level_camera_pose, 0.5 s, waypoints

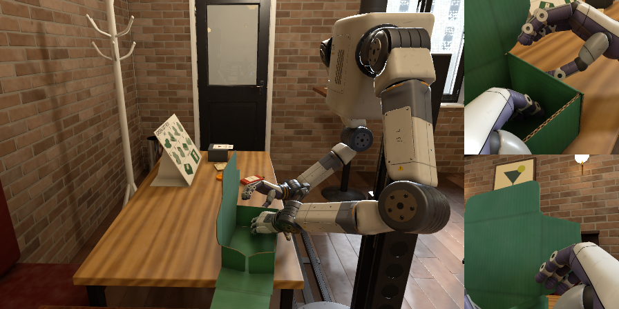R 77 523 979, -60 35 -72, -62 -77 14, 49, tips 13 12 124, 21 76 125, 4 76 125, -13 77 122, -28 79 109. L 142 591 899, 25 86 45, 81 7 -58, 94, tips 16 8 123, 21 -96 126, 4 -106 125, -13 -107 122, -28 -105 102. Base. Camera 1413, 0 33 95, 100 0 0
R519631495440535428438423514049t500500500i500500500m500500500r500500500l500500500 L535648475525586545581507442094t500500500i500500500m500500500r500500500l500500500 B500500500

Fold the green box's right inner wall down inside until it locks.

R520630492438537431459410488029t503515498i500493499m500496499r500499500 L536650475530585544580502441094t499500500i501501500m500499500r495506502
